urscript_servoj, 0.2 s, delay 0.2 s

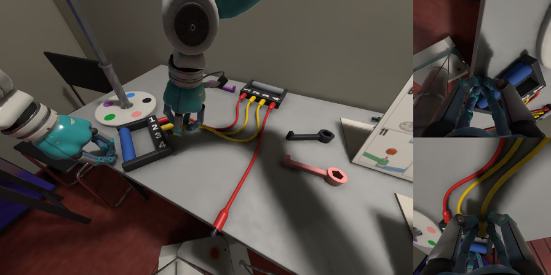R joints 89 20 -104 91 80 -50 -65, 415 10 57, 11 14 -98, -93 37 -5, 15, tips 0 -11 123, 12 0 123, 0 18 122, -15 0 122. L joints 79 55 -116 117 48 -32 -59, 376 195 19, 17 -28 -95, 93 37 6, 4, tips 0 9 124, 8 0 124, 0 -9 126, -1 0 118. Torso joints 445. Base. Head -8 48. Camera 155 -11 296, 66 -9 -74, -14 -99 0
servoj([1.5589, 0.3422, -1.8194, 1.5827, 1.3973, -0.8797, -1.1285]) # right
rq_move(224) # right
set_thumb([0.000, -0.011, 0.123]) # right
set_index([0.012, 0.000, 0.123]) # right
set_middle([0.000, 0.018, 0.122]) # right
set_ring([-0.015, 0.000, 0.122]) # right
servoj([1.3824, 0.9580, -2.0329, 2.0362, 0.8422, -0.5664, -1.0273]) # left
rq_move(247) # left
set_thumb([0.000, 0.009, 0.124]) # left
set_index([0.008, 0.000, 0.124]) # left
set_middle([0.000, -0.009, 0.126]) # left
set_ring([-0.001, 0.000, 0.118]) # left
set_torso([0.445])
set_base([0.000, 0.000, 0.0000])
set_head([-0.1404, 0.8382])

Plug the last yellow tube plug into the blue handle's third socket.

servoj([1.4836, 0.2651, -1.8070, 1.3649, 1.4648, -0.8812, -1.2418]) # right
rq_move(255) # right
set_thumb([0.000, 0.008, 0.111]) # right
set_index([-0.014, 0.000, 0.105]) # right
set_middle([0.000, -0.006, 0.108]) # right
set_ring([0.009, 0.000, 0.107]) # right
rq_move(255) # left
set_thumb([0.000, 0.003, 0.121]) # left
set_index([0.002, 0.000, 0.120]) # left
set_middle([0.000, 0.003, 0.120]) # left
set_ring([-0.003, 0.000, 0.120]) # left
set_base([0.000, 0.000, -0.0001])
set_head([-0.1383, 0.8375])
